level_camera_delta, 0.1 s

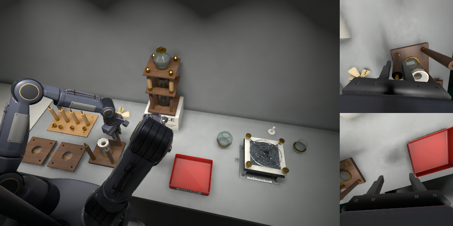R -84 907 531, 0 100 1, 90 0 -43, 72. L -304 969 667, 0 100 0, -48 0 -87, 30. Base. Camera 1887, -2 77 64, 100 2 0

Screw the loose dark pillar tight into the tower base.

R500500500 L500500500500442500500 B500500500
